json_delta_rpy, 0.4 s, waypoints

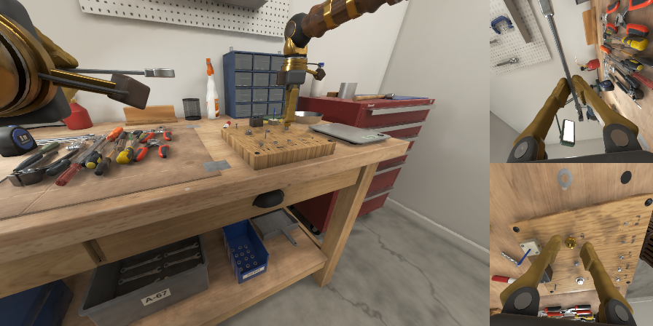R 598 -371 79, -1 0 -100, -90 44 1, 34. L 482 81 183, 100 5 0, 0 0 -100, 4. Camera 173 -37 172, 82 -36 -44, -40 -92 1

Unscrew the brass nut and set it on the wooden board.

{"right": {"position": {"x": -0.1, "y": -0.1, "z": -8.0}, "rotation": {"roll": -0.4, "pitch": -0.3, "yaw": -20.9}}, "left": {"position": {"x": 0.2, "y": -0.7, "z": 0.1}, "rotation": {"roll": -0.1, "pitch": 0.0, "yaw": 0.0}, "grip": 0.00}}
